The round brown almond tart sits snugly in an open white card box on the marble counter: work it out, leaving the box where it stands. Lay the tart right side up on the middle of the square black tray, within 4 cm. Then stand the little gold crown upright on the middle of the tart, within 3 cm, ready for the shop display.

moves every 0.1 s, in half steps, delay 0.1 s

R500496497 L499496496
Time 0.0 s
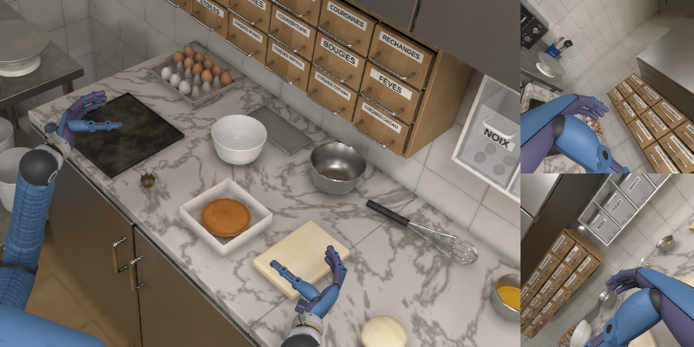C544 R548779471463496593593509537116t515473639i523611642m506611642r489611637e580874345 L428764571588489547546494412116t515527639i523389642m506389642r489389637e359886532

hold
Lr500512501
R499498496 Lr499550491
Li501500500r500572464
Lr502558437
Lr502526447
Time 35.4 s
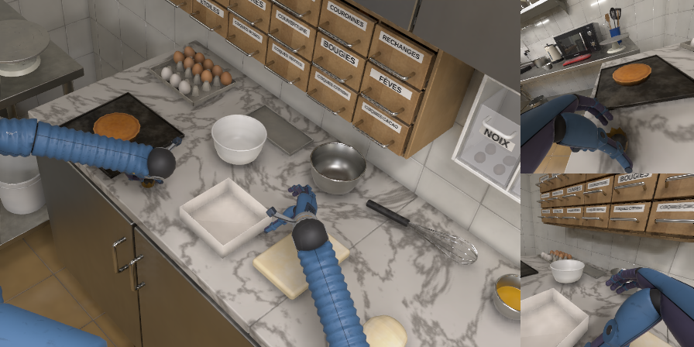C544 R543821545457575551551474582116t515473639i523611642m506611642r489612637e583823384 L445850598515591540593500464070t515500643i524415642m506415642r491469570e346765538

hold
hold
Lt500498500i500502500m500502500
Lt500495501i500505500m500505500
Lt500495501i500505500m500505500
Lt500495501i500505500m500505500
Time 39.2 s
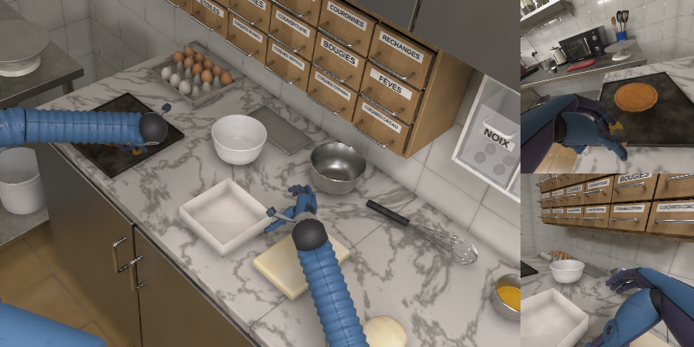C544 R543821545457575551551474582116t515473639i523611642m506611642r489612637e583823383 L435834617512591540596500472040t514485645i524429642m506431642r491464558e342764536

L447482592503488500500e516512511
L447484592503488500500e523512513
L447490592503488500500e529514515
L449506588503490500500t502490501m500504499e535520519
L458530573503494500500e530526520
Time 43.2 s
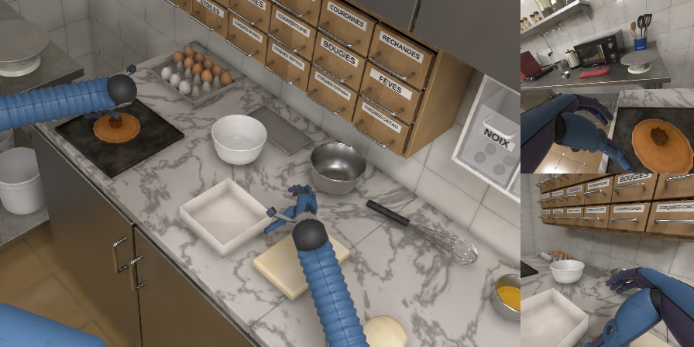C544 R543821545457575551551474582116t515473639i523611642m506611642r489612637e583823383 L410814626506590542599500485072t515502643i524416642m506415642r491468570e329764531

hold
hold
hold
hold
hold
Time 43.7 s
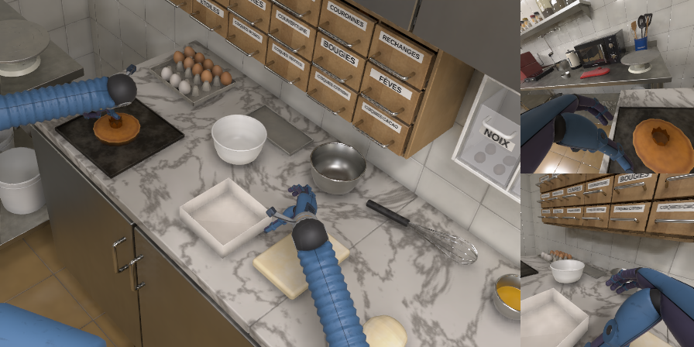C544 R543821545457575551551474582116t515473639i523611642m506611642r489612637e583823383 L410814626506591542599500485072t515502643i524416642m506415642r491468571e329763530

hold
hold
hold
hold
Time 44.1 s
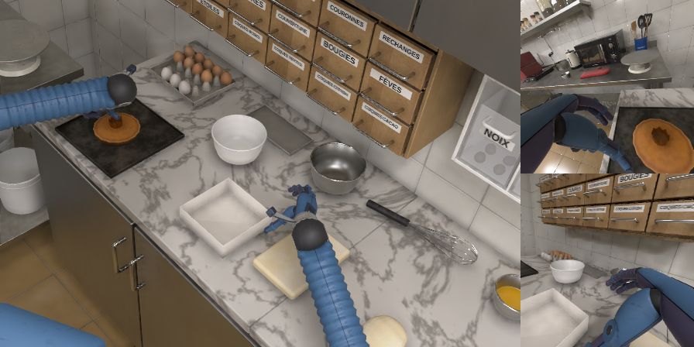C544 R543821545457575551551474582116t515473639i523611642m506611642r489612637e583823383 L410814626506591542599500485072t515502643i524416642m506415642r491468571e329763530

hold
hold
hold
hold
hold
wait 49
done
